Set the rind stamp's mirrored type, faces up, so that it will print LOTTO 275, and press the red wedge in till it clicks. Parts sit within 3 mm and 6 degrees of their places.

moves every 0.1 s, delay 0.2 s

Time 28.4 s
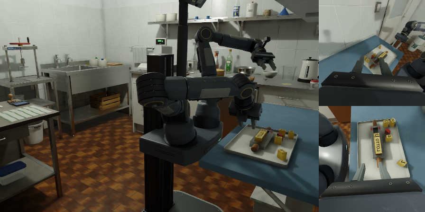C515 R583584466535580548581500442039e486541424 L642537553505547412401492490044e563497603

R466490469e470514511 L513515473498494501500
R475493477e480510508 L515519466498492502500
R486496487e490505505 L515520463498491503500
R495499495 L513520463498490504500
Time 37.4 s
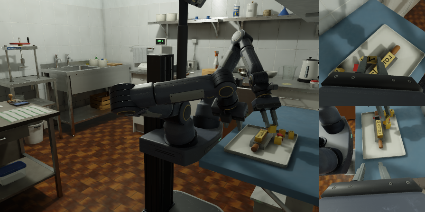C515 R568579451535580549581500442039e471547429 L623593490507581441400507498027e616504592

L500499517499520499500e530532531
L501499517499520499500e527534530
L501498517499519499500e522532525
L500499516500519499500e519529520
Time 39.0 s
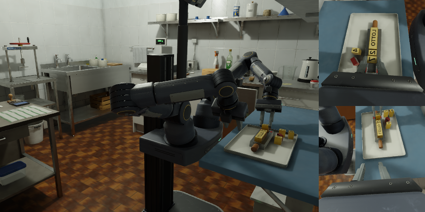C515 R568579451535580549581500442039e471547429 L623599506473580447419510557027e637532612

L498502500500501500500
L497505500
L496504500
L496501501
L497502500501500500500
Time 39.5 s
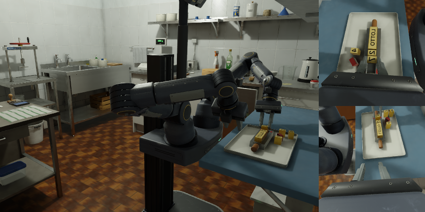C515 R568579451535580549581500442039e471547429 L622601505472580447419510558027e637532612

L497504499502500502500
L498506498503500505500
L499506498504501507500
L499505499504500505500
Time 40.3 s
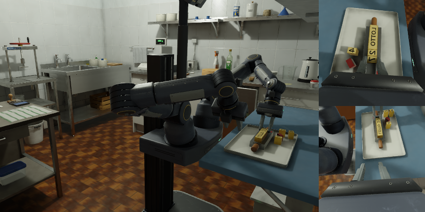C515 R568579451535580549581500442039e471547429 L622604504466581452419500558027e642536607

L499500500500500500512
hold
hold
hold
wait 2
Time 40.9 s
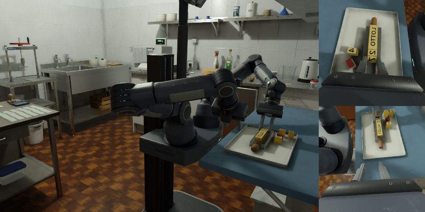C515 R568580451535580549581500442039e471547429 L622604504466581452419500558039e642536607

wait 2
L500492501
L500485501500499500500
L501480501500497500500
L502480501500494500500
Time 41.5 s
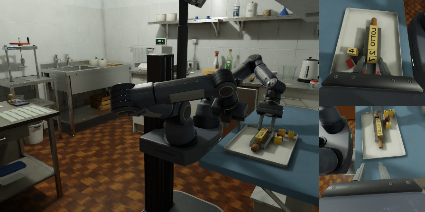C515 R568579451535580549581500442039e471547429 L622602504466581452419500558039e641534608

L505487500500489500500e492493507
L508495499500485500505
L510499499500483500500
L511500499500481500500
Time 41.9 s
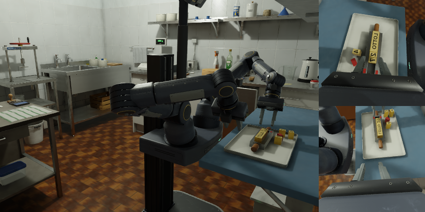C515 R568579451535580549581500442039e471547429 L624596503474581447411500545039e637530610

L510500500500481500500
L510499500500482500500
L510499500500482500500
L511499500500481500500
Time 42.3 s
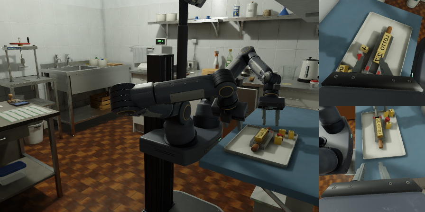C515 R568579451535580549581500442039e471547429 L629596503487581443402500521044e629520609

L511499501500481499500
L510499501500482499500
L510500501500482500500
L511500501500481500500
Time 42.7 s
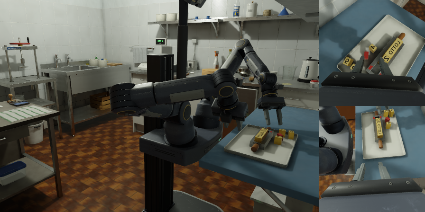C515 R568579451535580549581500442039e471547429 L634596503506581442401500490044e619510604

L510499502499481500500
L510498502499481500500
L510499502500481500500
L511499502500481500500
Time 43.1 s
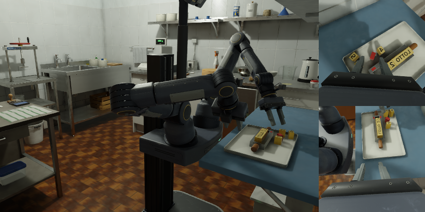C515 R568580451535580549581500442039e471547429 L639596503522581445407500463044e611503597

L511499503500481500500
L511499503500480500500
L510499503500480500500
L510499503500481500500
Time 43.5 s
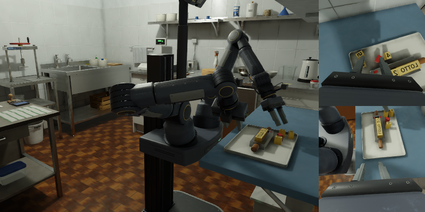C515 R568580451535580549581500442039e471547429 L644596504536581454421500438044e609500591

L510500503500481500500
L509500503500481500500
L509501503500481500500
L509503504500481500500
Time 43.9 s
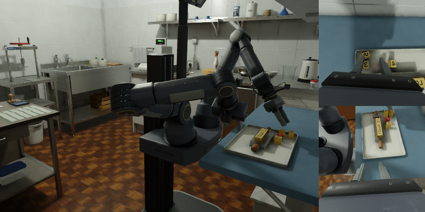C515 R568580451535580549581500442039e471547429 L648596504547581464439500421044e612501586

L507505503500484500500
L505506503500488500500
L503505503500493500500
L501503502
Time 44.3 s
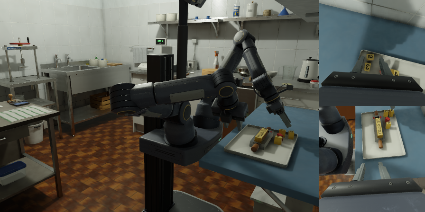C515 R568580451535580549581500442039e471547429 L651598505554581478461500408044e615502580

L500501501500499499500
hold
hold
L500499501
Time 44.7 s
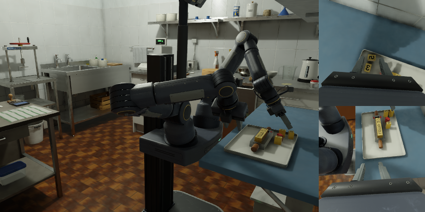C515 R568579451535580549581500442039e471547429 L652599506556581480466500406044e616503578

hold
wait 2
L504502500499500501500
L508507499
L507514499
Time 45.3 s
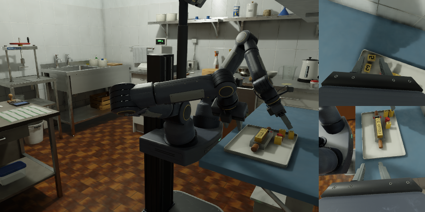C515 R568579451535580549581500442039e471547429 L653599505555581480466500406044e617503578

L503517500
L500514501
L499509501500500500460
L499505501500500500460
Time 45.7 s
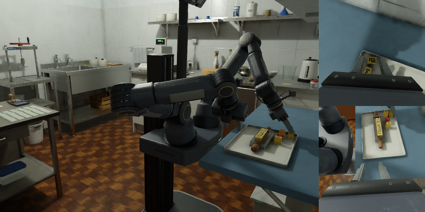C515 R568580451535580549581500442039e471547429 L655606505555581480466500406044e621506575

L500503501500500500460
L500501501499500500461
hold
hold
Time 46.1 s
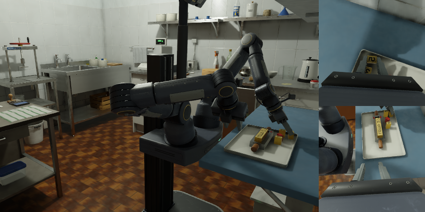C515 R568579451535580549581500442039e471547429 L655607505555581479466499406027e621506574

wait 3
L500492501500501500500
L499483501500502500500
L497471501500506499500
L494464501500510499500
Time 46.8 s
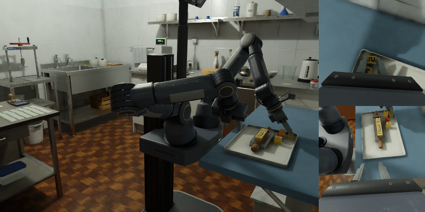C515 R568580451535580549581500442039e471547429 L655605505554581479465499406027e620505576

L492473501501515499500
L491487501501518499500
L491496501501519500500
L490498502501519500500
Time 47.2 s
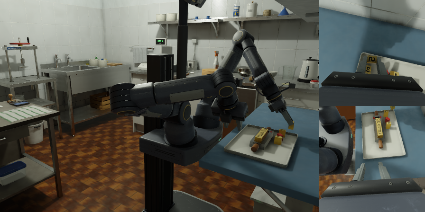C515 R568579451535580549581500442039e471547429 L652594505551581471449501414027e611501586

L490499502501519499500
L490499502500520499500
L489499502500520499500
L489499502500519499500
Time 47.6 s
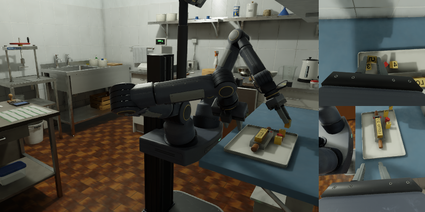C515 R568579451535580549581500442039e471547429 L648593505541581458426502433027e608500592

L489499502501520498500
L489499503501520498500
L489499503500520499500
L489500503500520499500e510509516
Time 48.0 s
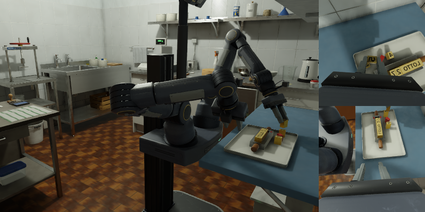C515 R568580451535580549581500442039e471547429 L643593506527581448408505460027e606500597

L488500503500520499500e516514519
L488499503500520499500e521520523
L489499503500520498500e526526525
L489499503500519498500e529530525
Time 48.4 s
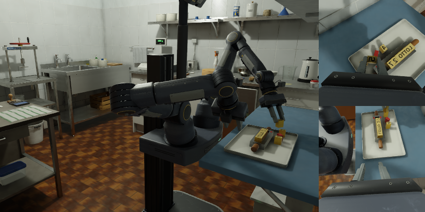C515 R568580451535580549581500442039e471547429 L638593506513581443401505485027e613506605

L489499503500519499500e527531521
L489500504500520499500e523528516
L488501504499520499500
L488503504499519499500
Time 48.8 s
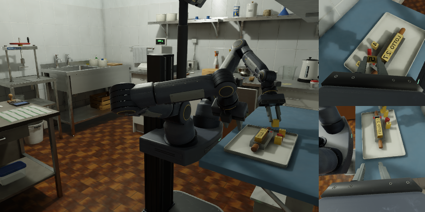C515 R568580451535580549581500442039e471547429 L634593507498581441401508514027e624519614

L488505504500519499500
L488505504499519499500
L490506504499517499500
L492506503500513499500
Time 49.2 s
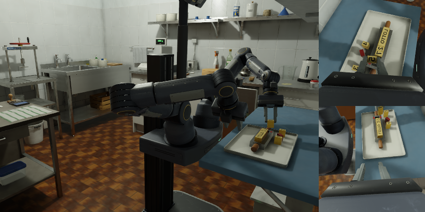C515 R568579451535580549581500442039e471547429 L629595509481581444410509543027e633530618

L495505502500508500500
L498505502500504500500
L499504501
L499502501
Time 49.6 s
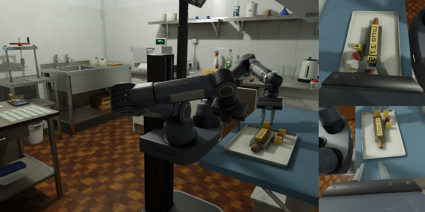C515 R568579451535580549581500442039e471547429 L626598510473580447419510558027e637536617

hold
hold
hold
hold
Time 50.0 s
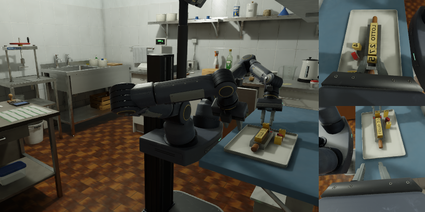C515 R568579451535580549581500442039e471547429 L626599510473581447419510558027e637536617

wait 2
L499502499
L498505499
L497504500
L496501501500499500500
L497502500
L498503499501500501500
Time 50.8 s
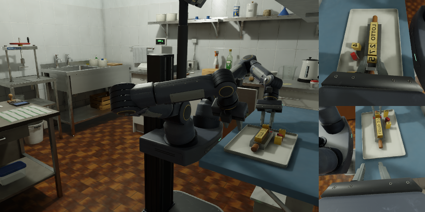C515 R568579451535580549581500442039e471547429 L625601509473581447419510558027e637536617

L499505498503500504500
L500506498505500506500
L500505498504500505500
L499503499502500503500
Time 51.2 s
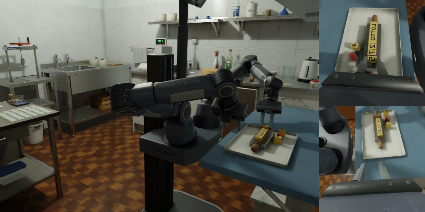C515 R568579451535580549581500442039e471547429 L625603508470581450418505557027e640538613

hold
hold
hold
hold
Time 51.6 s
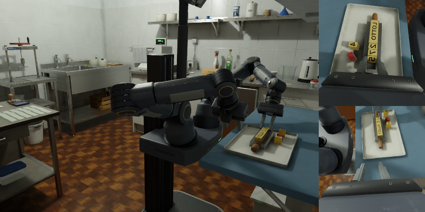C515 R568579451535580549581500442039e471547429 L625604508467581452418500558027e641539612

L500500500
hold
hold
L499500500500500500512
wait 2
